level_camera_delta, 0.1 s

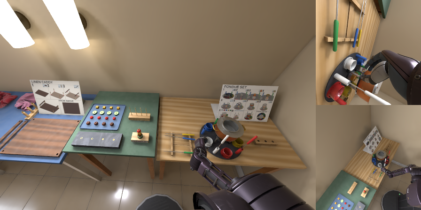R 286 682 296, 80 56 20, -31 10 95, 18, tips 12 24 104, 18 54 105, 3 55 105, -10 55 102, -23 57 92. Base. Head -17 47. Camera 822, 0 73 68, 100 0 0

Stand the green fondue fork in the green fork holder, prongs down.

R480510502496507520501i500500500m500500500r500500500l500501500 B500500500
